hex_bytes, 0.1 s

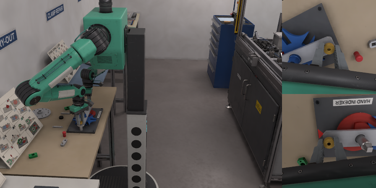R -347 939 1832, 0 100 0, 8 0 -100, 22. L -362 938 1575, 0 100 0, -60 0 -80, 22. Base. Camera 1009, 0 43 90, 100 -1 0

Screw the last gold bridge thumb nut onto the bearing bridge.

800800800802801A94FF08008008007FE7FDA4EFFF800800800
